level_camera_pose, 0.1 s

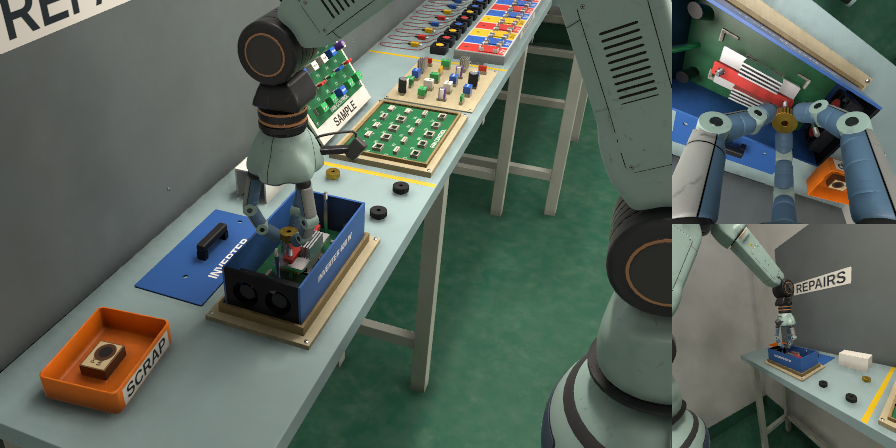R -61 517 780, 1 100 0, -39 0 -92, 19, tips 0 -17 146, 16 9 146, -15 9 146. Base. Camera 613, 0 54 84, 100 0 0
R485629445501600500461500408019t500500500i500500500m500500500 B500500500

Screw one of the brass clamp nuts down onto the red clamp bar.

R485631445501600499461500408004t500509496i488493494m511493494
